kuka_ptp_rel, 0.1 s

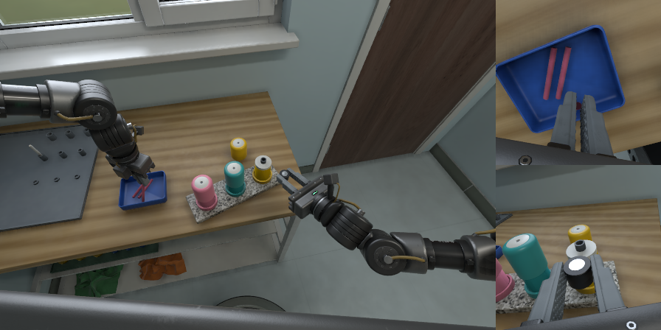R joints 40 41 -98 119 39 -29 -143, 489 -76 138, 76 61 -23, 63 -78 0, 27. L joints 91 44 -121 102 -61 -5 129, 485 345 78, 0 0 -100, -30 -95 0, 7. Torso joints 785. Base. Camera 123 5 691, 58 4 -81, 6 -100 0

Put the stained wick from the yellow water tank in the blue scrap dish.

R: GRIP(0.0)
L: PTP_REL {A1 -0.07, A2 0.01, A3 -0.01, A4 -0.07, A5 0.05, A6 -0.02, A7 -0.06}
L: GRIP(29.7)
